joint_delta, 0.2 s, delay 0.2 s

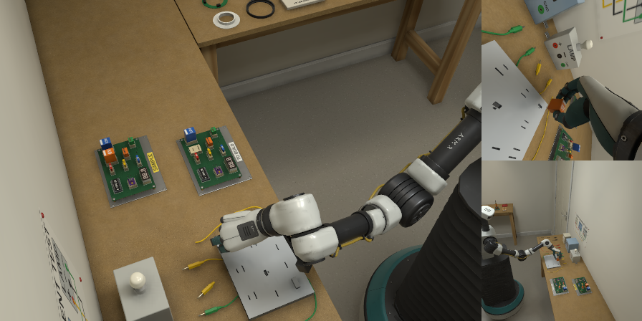R joints 51 -2 68 -35 -79 -5, 659 -323 91, -9 -53 -84, 99 -17 0, 22, tips 15 29 124, 24 66 125, 5 65 125, -10 41 57, -22 40 52. Torso joints 278. Base. Camera 953 172 1140, -33 -51 -80, -84 55 -1

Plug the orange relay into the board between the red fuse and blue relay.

R479621552619486456485t504536484i498483494m500482492r500501499l500501499 B500500500
